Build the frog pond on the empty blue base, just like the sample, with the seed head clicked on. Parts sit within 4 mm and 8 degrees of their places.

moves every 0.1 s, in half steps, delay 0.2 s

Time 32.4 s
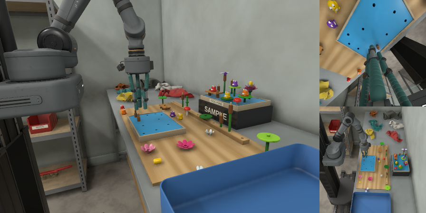C515 R480545435500600500524500403030e449422427

R544494596502468500500
R544498596502468500500
R544506596502468500500
R544516596502468498500
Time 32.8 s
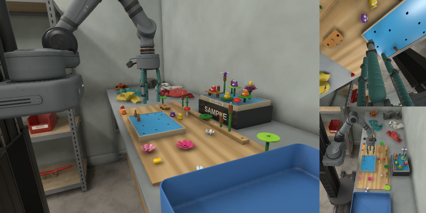C515 R489543455499600499546499411065e453425438

R544524592504468498500
R542530588504470500500
R537532576504474500500
R530534561502478498500
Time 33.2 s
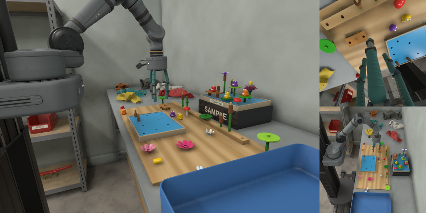C515 R498547475499600499566500425071e461434449

R516530539502486500500
R505528516504496504500
R504518504504500504500
hold
